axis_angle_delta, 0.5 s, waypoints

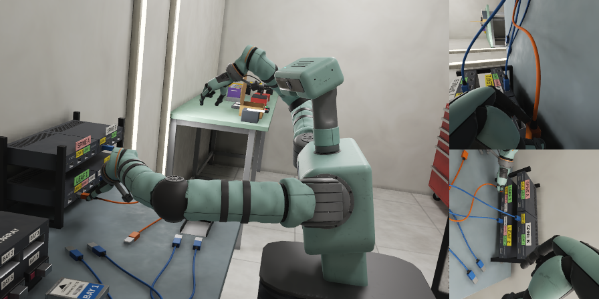R 442 -353 321, 28 -41 -87, 83 56 0, 27, tips 13 12 105, 13 66 106, 5 37 62. L 694 -16 69, 70 0 -71, 1 100 0, 15, tips 14 -18 104, 13 -56 106, 5 -37 55. Base. Camera 204 1256 561, 10 -97 -23, -98 -13 11

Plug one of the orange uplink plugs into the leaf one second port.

right position: 0.0 0.0 0.0; gripper: 2.7; thumb: 0.0 0.0 0.0; index: 0.0 0.0 0.0
left position: -1.9 0.4 -0.5; rotation: -0.13 -0.78 -0.61 0.8; gripper: 0.3; thumb: -0.2 -0.8 -0.1; index: 0.0 0.3 -0.1; middle: 0.0 0.0 0.8
base: 0.0 0.0 0.0
